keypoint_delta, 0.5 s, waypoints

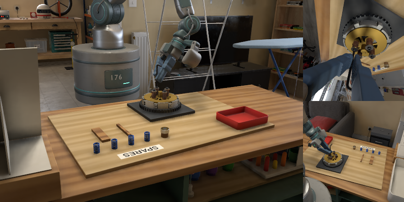R 32 294 1168, -49 79 -37, 61 0 -80, 4. Base. Camera 431, 0 32 95, 100 -1 0

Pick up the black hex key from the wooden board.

R505500492475496535509504489 B500500500
